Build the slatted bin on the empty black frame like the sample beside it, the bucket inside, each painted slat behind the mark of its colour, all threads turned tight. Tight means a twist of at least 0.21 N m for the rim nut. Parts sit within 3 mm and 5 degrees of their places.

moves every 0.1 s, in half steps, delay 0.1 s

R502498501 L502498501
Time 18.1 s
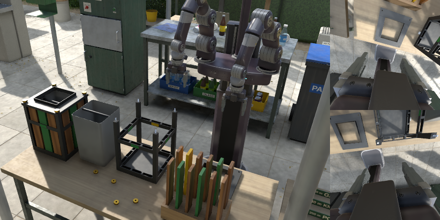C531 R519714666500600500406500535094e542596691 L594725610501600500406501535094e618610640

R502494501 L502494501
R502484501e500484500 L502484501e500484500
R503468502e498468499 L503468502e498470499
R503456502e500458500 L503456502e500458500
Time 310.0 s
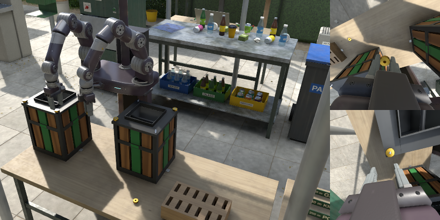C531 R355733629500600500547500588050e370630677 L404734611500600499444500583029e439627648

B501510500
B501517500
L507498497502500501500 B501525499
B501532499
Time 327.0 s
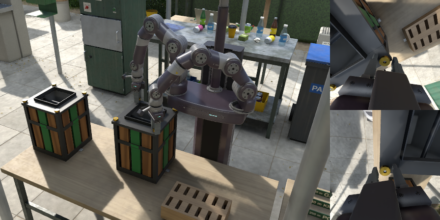C531 R462747676500600500487500401041e488626664 L493748594501600499543499410042e543642600

R502498501502392501500 L501498498500394500500
R503498499500392500500 L501498498500392500500
R503498499500394500500 L502498501500392500500
R503498499500392500500 L502498501500392500500
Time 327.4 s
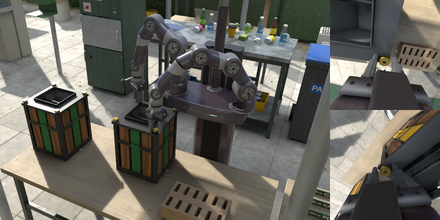C531 R462747676499600500560501420041e488626664 L493748594501600500594499466042e543642600

R503498499500392500500 L503498499500392500500
R503498499500392500500 L503498499500392500500
R503498499500390500500 L503498499500390500500
R501498498500392500500 L503498499500392500500
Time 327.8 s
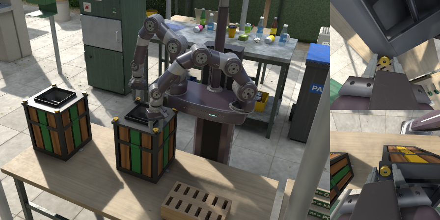C531 R463746676499600500599501490041e488626664 L494748594501600500589499546042e543642600

R501498498500392500500 L503498499500392500500
R503498499500392500500 L503500499500392500500
R502498501500390500500 L503500499500390500500
R502496501500392500500 L503498499500392500500
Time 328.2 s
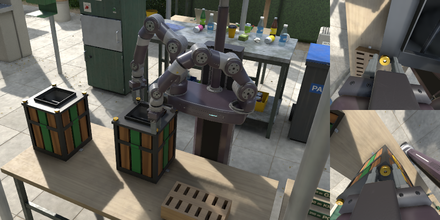C531 R463746676500600500575500566041e488626664 L494748594501600500527500596042e544642600

R503496499500392500500 L500498500500392500500
R503498499502392501500 L501498498500394500500
R503498499502390501500 L503498499500392500500
R503498499500392500500 L503498499500390500500
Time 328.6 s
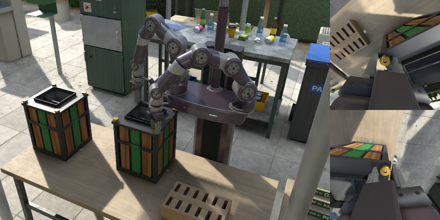C531 R463746676500600500503500600041e488626664 L494748594501600499448501585042e544642600

R503498499500392500500 L503498499500392500500
R500498500500392500500 L503498499499392502500
R501498498500392500500 L501498498499392502500
R503498499500392500500 L502498501502392501500
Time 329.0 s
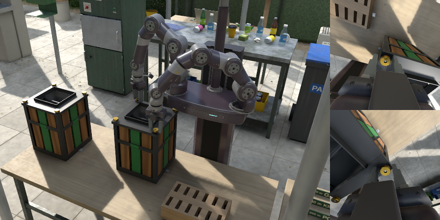C531 R463746676500600500428500570041e488626664 L494747594501600499402501519042e544642600

R503498499502392501500 L503498499502392501500
R503498499502392501500 L503498499500392500500
R503498499500394500500 L503498499500392500500
R502496501500392500500 L500498500500392500500
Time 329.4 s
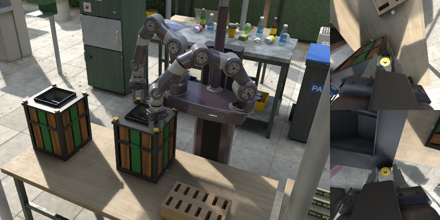C531 R463746676500600501400500495041e488625663 L494747594501600500419501441042e544642600

R502496501500392500500 L501498498500392500500
R503498499500418500500 L503498499500418500500
R504500498500460500500 L503498499499460502500
hold
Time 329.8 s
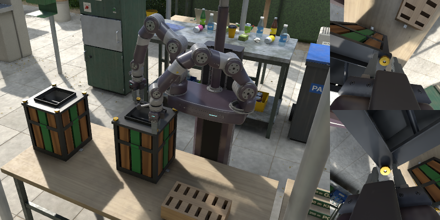C531 R463746676500600501430501428041e488625663 L494747594501600500481500402042e544642600

L502500501500500500500
R500498500500502500460 L502500501500502500460
hold
L503498499
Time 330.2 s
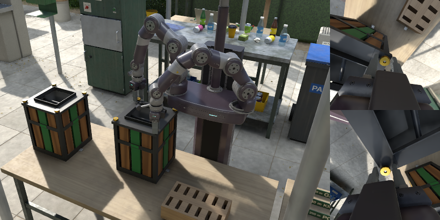C531 R463746676500600501433501425028e488625663 L494747594501600499485500401029e544642600

hold
R503498499499524502500 L503498499500524500500
R503498499499568502500 L503498499500568500500
R503498499500598500500 L503498499500598500500
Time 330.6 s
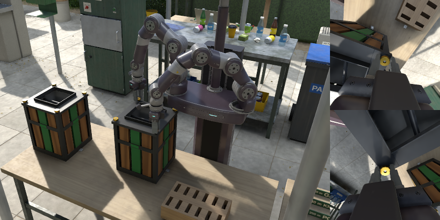C531 R463746676500600500423500436028e488625664 L494747594501600499471500404029e544642600

R503498499500608500500 L503498499500608500500
R503498499500608500500 L503498499500610500500
R503498499500608500500 L504498501500608500500
R503498499500610500500 L504498501500608500500
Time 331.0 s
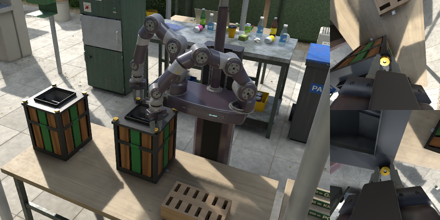C531 R463746676500600500401500511028e488625664 L494747594501600499411500455029e544642600

R503498499500610500500 L504498501500608500500
R503498499500608500500 L504498501500608500500
R503498499500608500500 L506498502500610500500
R503498499500608500500 L506498502500610500500
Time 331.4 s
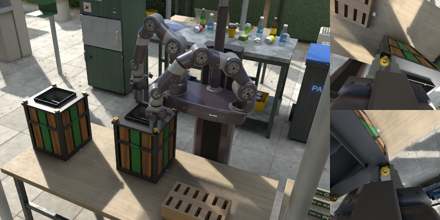C531 R463746676500600500440500580028e488625664 L493747594501600500406501534029e544642600

R503498499500610500500 L506498502500610500500
R503498499500608500500 L506498502498608499500
R504498498500608500500 L507498500499608497500
R504498498500608500500 L507498500499608497500
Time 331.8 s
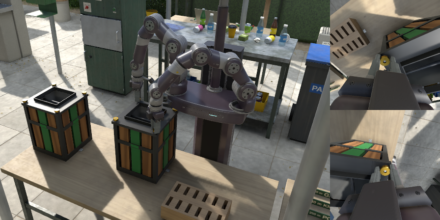C531 R463746676500600500518500598028e488625664 L493747594500600499462501592029e544642600

R504498498500608500500 L507498500499608497500
R504498498500608500500 L508498498500608500500
R504498498500610500500 L508498498500608500500
R504498498500608500500 L508498498498608499500
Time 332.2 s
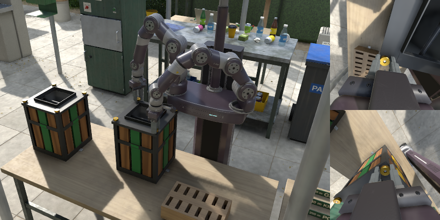C531 R463746676500600500585500553028e488625664 L493747594500600500542500591029e544642600

R504498498500608500500 L508498498498610499500
R504498498500608500500 L507498497498610499500
R504498498500610500500 L507498497498608499500
R502498497500608500500 L507498497498608499500
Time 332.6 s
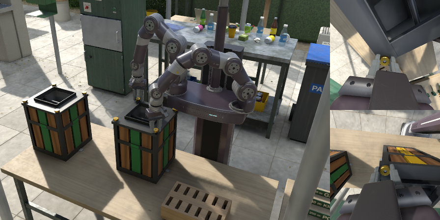C531 R463746676500600500597500474028e488625664 L493747594500600500595499531029e544642600

R502498497500608500500 L505498496498608499500
R502498497500608500500 L505498496498608499500
R501498498500608500500 L505498496498608499500
R501498498500610500500 L505498496500610500500
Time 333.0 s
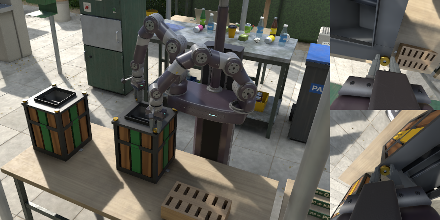C531 R463746676500600500547500412028e488625664 L493747594501600500588499452029e544642600

R501498498500608500500 L505498496500610500500
R501498498500582500500 L504498498500584500500
R501498498500542500500 L504498498500540500500
hold
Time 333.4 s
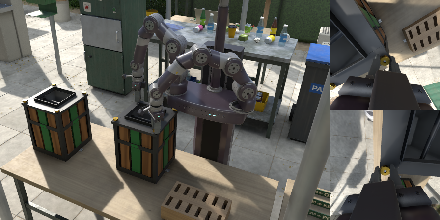C531 R463746676500600500481500402028e488625664 L494747594501600500538499407029e544642600

hold
R501498498500498500513 L504498498500500500513
hold
hold
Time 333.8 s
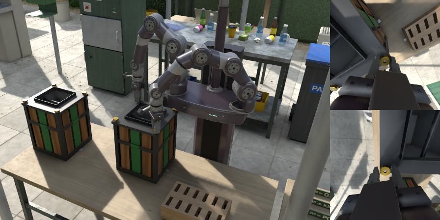C531 R463746676500600500480500402041e488625664 L494747594501600500536499407042e544642600

hold
R503500499500492500500 L500500500499492502500
R502500501500456500500 L500500500500454500500
R503498499500414500500 L503498499500414500500
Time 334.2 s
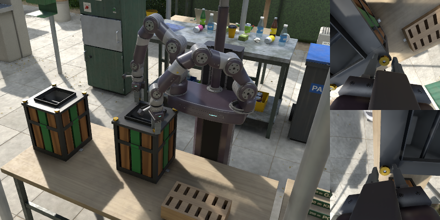C531 R463746676500600500487500401041e487625664 L494747594501600500543499409042e544642600

R503498499499394502500 L503498499500394500500
R503498499499392502500 L503498499500392500500
R503498499500392500500 L501498498500392500500
R503498499502392501500 L500498500500392500500
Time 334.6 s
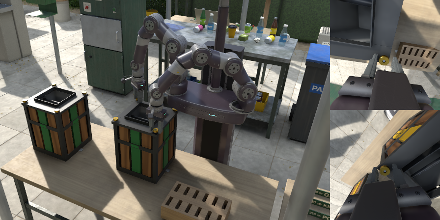C531 R463746676500600500560500420041e487625664 L494747594501600500594499466042e544642600

R500498500500392500500 L502500501500392500500
R500498500500392500500 L503500499500392500500
R503498499500392500500 L503498499500392500500
R503498499500390500500 L503498499500390500500
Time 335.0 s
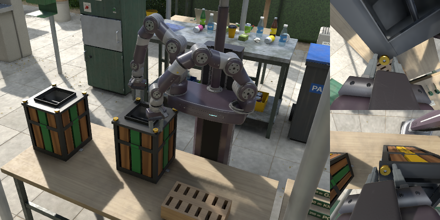C531 R463746676500600500599500490041e487625664 L494747594501600500589499546042e544642600

R503498499500392500500 L503498499500392500500
R503498499500392500500 L503498499500392500500
R503498499500392500500 L500498500500390500500
R503498499500392500500 L500500500500392500500
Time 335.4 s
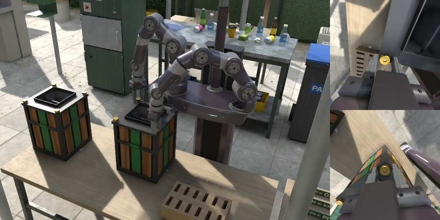C531 R463746676500600500575500566041e488625664 L494747594501600499527500596042e544642600

R500498500500390500500 L503500499500392500500
R500498500500392500500 L503498499500392500500
R503500499500392500500 L503498499500392500500
R503500499500392500500 L503500499502390501500
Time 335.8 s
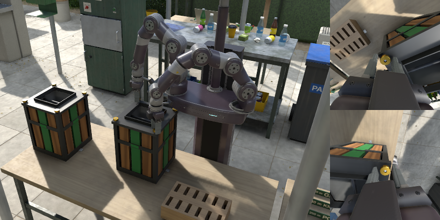C531 R463746676500600500503500600041e487625664 L494747594501600499448501585042e544642600

R503498499500392500500 L503500499502392501500
R503498499500390500500 L501498498500392500500
R503498499500390500500 L500498500500392500500
R503498499502392501500 L502498501500392500500
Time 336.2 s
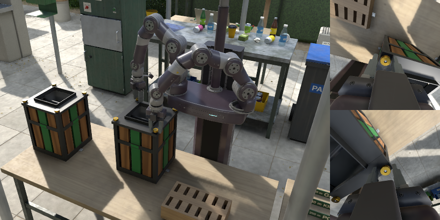C531 R463746676500600500428500570041e487625664 L494747594501600500402501520042e544642600

R502498501502392501500 L503498499500390500500
R503498499500392500500 L503498499500390500500
R501498498500392500500 L503500499500392500500
R501498498500392500500 L503500499499392502500
